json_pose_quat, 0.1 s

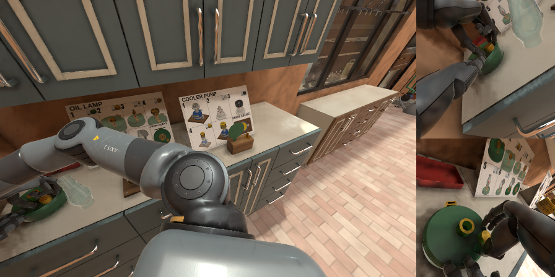R 662 -284 70, 0 -3 -100, -34 -94 3, 42, tips 17 17 124, 26 74 125, 6 76 125, -13 42 63. L 651 -146 26, 7 -9 -99, -57 81 -12, 29, tips 58 -103 74, 34 -145 95, 6 -153 101, -22 -144 97. Base. Head -83 38. Camera 57 -85 535, 10 -79 -61, -99 -12 0
{"right": {"position": [0.662, -0.284, 0.070], "rotation": [0.016, 0.985, -0.170, 0.002], "gripper": 0.042, "thumb": [0.017, 0.017, 0.124], "index": [0.026, 0.074, 0.125], "middle": [0.006, 0.076, 0.125], "ring": [-0.013, 0.042, 0.063]}, "left": {"position": [0.651, -0.146, 0.026], "rotation": [0.022, -0.301, 0.952, -0.054], "gripper": 0.029, "thumb": [0.058, -0.103, 0.074], "index": [0.034, -0.145, 0.095], "middle": [0.006, -0.153, 0.101], "ring": [-0.022, -0.144, 0.097]}, "base": [0.000, 0.000, 0.000], "head": [-1.451, 0.659]}

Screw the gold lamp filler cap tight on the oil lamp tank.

{"right": {"position": [0.665, -0.284, 0.068], "rotation": [0.016, 0.985, -0.170, 0.001], "gripper": 0.041, "thumb": [0.016, 0.018, 0.124], "index": [0.026, 0.075, 0.125], "ring": [-0.013, 0.041, 0.066]}, "left": {"position": [0.651, -0.142, 0.014], "rotation": [0.008, -0.307, 0.951, -0.025], "gripper": 0.014, "thumb": [0.058, -0.104, 0.074], "index": [0.033, -0.144, 0.095], "middle": [0.005, -0.134, 0.118], "ring": [-0.022, -0.145, 0.097]}}
